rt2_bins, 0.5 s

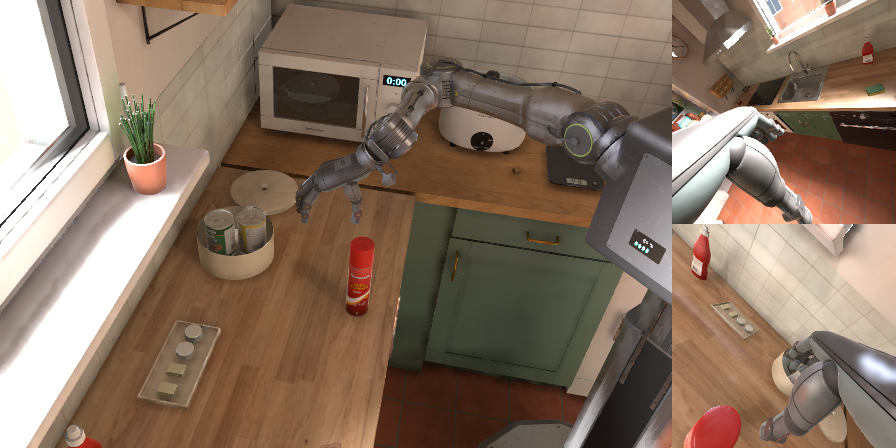R 497 -577 253, 3 -6 -100, 84 -53 6, 97, tips 18 -2 148, 25 112 150, 5 113 149, -15 113 145, -33 114 127. L 442 405 599, 0 0 -100, -100 0 0, 114, tips 18 13 147, 25 -124 148, 5 -124 149, -15 -125 145, -33 -123 122. Camera 1155 352 1203, -45 -62 -65, -83 56 4

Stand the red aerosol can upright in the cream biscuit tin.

0 110 179 123 135 132 175 39 128 128 128 128 128 128 128 128 128 128 128 128 128 128 128 128 128 128 128 128 128 0 128 128 128 128 128 128 128 128 128 128 128 128 128 128 128
